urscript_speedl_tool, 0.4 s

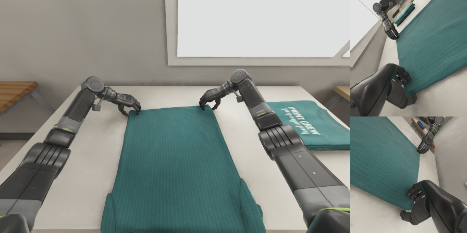R 194 492 502, 0 99 11, -100 -1 4, 40, tips 15 19 124, 20 74 125, 4 74 125, -13 75 122, -27 77 109. L -240 492 460, 1 99 10, -98 3 -18, 41, tips 15 -19 124, 21 -74 125, 4 -74 125, -13 -75 122, -28 -77 109. Base. Head 0 42. Camera 1308, 0 75 66, 100 0 0

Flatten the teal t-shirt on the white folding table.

speedl(in_tool([0.000, 0.001, 0.001, 0.00, 0.00, 0.00]), a=5) # right
rq_move(171) # right
set_thumb([0.000, 0.014, -0.001]) # right
set_index([0.002, -0.013, -0.001]) # right
set_middle([0.000, -0.013, 0.000]) # right
set_ring([0.002, -0.010, -0.002]) # right
set_little([0.001, -0.006, -0.001]) # right
speedl(in_tool([0.000, -0.002, 0.001, 0.00, 0.00, 0.00]), a=5) # left
rq_move(172) # left
set_thumb([0.000, -0.013, 0.000]) # left
set_index([0.000, 0.014, 0.000]) # left
set_middle([0.000, 0.014, 0.000]) # left
set_ring([0.000, 0.011, 0.000]) # left
set_little([-0.001, 0.014, 0.000]) # left
set_base([0.000, 0.000, 0.000])
set_head([0.00, 0.00])
